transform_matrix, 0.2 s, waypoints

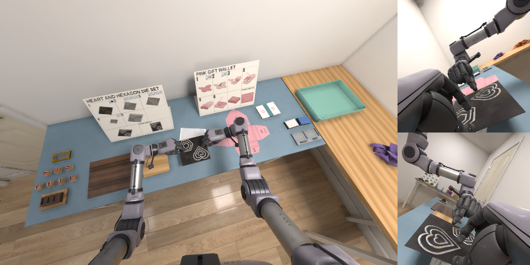R 469 -56 86, -19 53 -82, -1 84 54, 9, tips 15 29 124, 22 64 126, 5 44 75, -11 40 66, -27 38 60. L 442 90 85, 3 -57 -82, -33 77 -55, 9, tips 15 -29 124, 22 -64 125, 5 -44 74, -11 -40 67, -27 -38 60. Base. Head -3 66. Camera 220 -3 831, 41 -2 -91, -5 -100 0
right matrix: -0.982 -0.009 -0.189 0.469 -0.110 0.839 0.534 -0.056 0.154 0.545 -0.824 0.086; gripper: 0.009; thumb: 0.015 0.029 0.124; index: 0.022 0.064 0.126; middle: 0.005 0.044 0.075; ring: -0.011 0.040 0.066; little: -0.027 0.038 0.060
left matrix: -0.944 -0.329 0.033 0.442 -0.289 0.771 -0.568 0.090 0.162 -0.545 -0.822 0.085; gripper: 0.009; thumb: 0.015 -0.029 0.124; index: 0.022 -0.064 0.125; middle: 0.005 -0.044 0.074; ring: -0.011 -0.040 0.067; little: -0.027 -0.038 0.060
base: 0.000 0.000 0.000
head: -0.052 1.150

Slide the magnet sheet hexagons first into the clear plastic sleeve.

right matrix: -0.988 0.061 -0.144 0.443 -0.028 0.837 0.547 -0.049 0.154 0.544 -0.825 0.082; gripper: 0.000; thumb: 0.016 0.035 0.123; middle: 0.005 0.043 0.074
left matrix: -0.964 -0.264 -0.015 0.430 -0.207 0.791 -0.576 0.096 0.164 -0.553 -0.817 0.083; gripper: 0.000; thumb: 0.016 -0.035 0.123; index: 0.022 -0.063 0.126; middle: 0.005 -0.044 0.075; ring: -0.011 -0.040 0.066
head: -0.054 1.150
